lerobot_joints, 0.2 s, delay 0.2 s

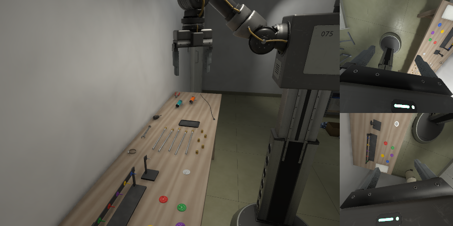R joints -4 130 9 120 -71 35 99, 358 -491 546, 0 0 -100, -52 85 0, 93. L joints 147 -10 -119 83 -54 60 -172, 455 -48 631, 0 0 -100, 0 -100 0, 110. Torso joints 933. Camera 987 -377 675, -88 -27 -40, -28 96 -3
{"right_j1.pos": -3.6, "right_j2.pos": 129.7, "right_j3.pos": 9.3, "right_j4.pos": 120.1, "right_j5.pos": -70.8, "right_j6.pos": 35.5, "right_j7.pos": 99.4, "right_grip.pos": 85, "left_j1.pos": 147.1, "left_j2.pos": -10.1, "left_j3.pos": -119.3, "left_j4.pos": 83.0, "left_j5.pos": -54.2, "left_j6.pos": 60.3, "left_j7.pos": -171.9, "left_grip.pos": 100, "t1.pos": 932.9}

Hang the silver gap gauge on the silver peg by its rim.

{"right_j1.pos": 0.5, "right_j2.pos": 120.7, "right_j3.pos": -1.0, "right_j4.pos": 129.4, "right_j5.pos": -69.0, "right_j6.pos": 22.9, "right_j7.pos": 83.4, "right_grip.pos": 75, "left_j1.pos": 147.0, "left_j2.pos": -10.2, "left_j3.pos": -119.3, "left_j4.pos": 82.9, "left_j5.pos": -54.2, "left_j6.pos": 60.3, "left_j7.pos": -171.9, "left_grip.pos": 100, "t1.pos": 933.5}
